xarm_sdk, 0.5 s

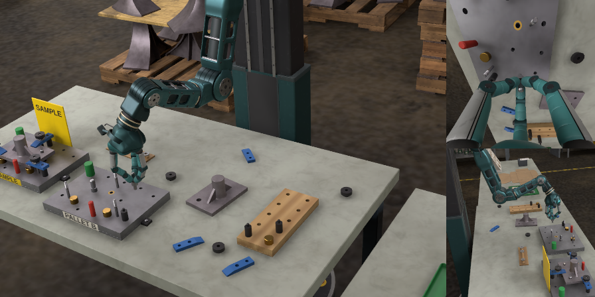R 479 -73 112, -1 1 -100, -84 54 1, 4, tips 0 -10 152, 9 5 153, -9 5 153. Base. Camera 1520 1020 1080, -68 -51 -52, -56 82 -8
arm.set_servo_cartesian([479.4, -73.3, 111.8, 179.4, 0.3, -122.7])
arm.set_gripper_position(25)
arm.move_thumb(0.0, -10.4, 151.8)
arm.move_index(8.9, 5.1, 152.5)
arm.move_middle(-9.3, 5.4, 152.7)
base.move(0.0, 0.0, 0.0)

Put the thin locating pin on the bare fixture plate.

arm.set_servo_cartesian([495.0, -122.5, 84.3, 179.7, 0.1, -122.8])
arm.set_gripper_position(0)
arm.move_thumb(0.0, -1.8, 147.1)
arm.move_index(-3.9, -1.7, 144.5)
arm.move_middle(3.7, -2.6, 144.8)
